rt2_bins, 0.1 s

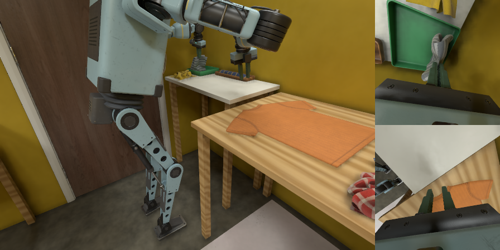R 447 -233 902, 18 1 -98, 92 -35 16, 23. L 647 417 926, 15 19 -97, -10 98 18, 4. Base. Camera -293 -889 1127, 46 77 -44, 84 -54 -6

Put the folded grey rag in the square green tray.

0 128 128 128 128 128 128 202 128 124 124 130 128 126 246 128 128 128
